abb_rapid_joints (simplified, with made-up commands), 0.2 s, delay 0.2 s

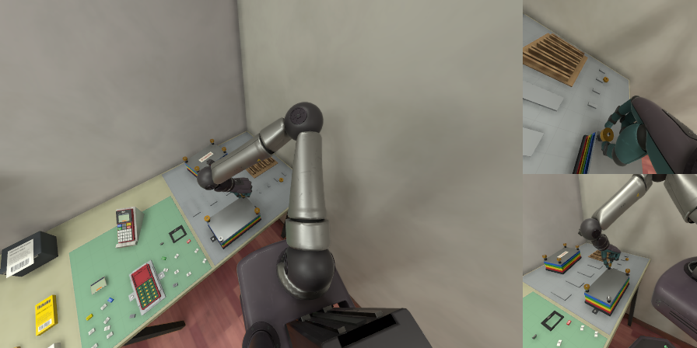R joints 16 58 62 112 102 -91 -15, 430 97 956, 0 0 -100, 17 -99 0, 10, tips 10 29 124, 18 64 125, 7 45 63, -10 43 56, -22 42 50. Torso joints 763. Base. Camera 14 133 1641, 58 -17 -80, -28 -96 0
MoveAbsJ [15.7,58.5,62.2,112.0,102.5,-90.8,-15.5], v10, fine, tool0;
g_MoveTo 10.3;
Set_thumb [10.0,29.2,123.7];
Set_index [18.0,63.9,125.4];
Set_middle [6.9,45.1,62.8];
Set_ring [-10.3,43.0,55.8];
Set_little [-22.0,41.9,50.5];
Set_torso [762.9];
Set_base [0.0,0.0,0.0];

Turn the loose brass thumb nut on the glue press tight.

MoveAbsJ [15.7,58.5,62.2,111.9,102.7,-90.9,-15.4], v10, fine, tool0;
g_MoveTo 23.1;
Set_thumb [14.5,21.4,124.7];
Set_index [15.3,72.2,125.4];
Set_middle [5.9,44.8,69.6];
Set_ring [-10.2,40.6,63.5];
Set_little [-21.0,39.5,57.0];
Set_base [-0.1,-0.2,0.0];
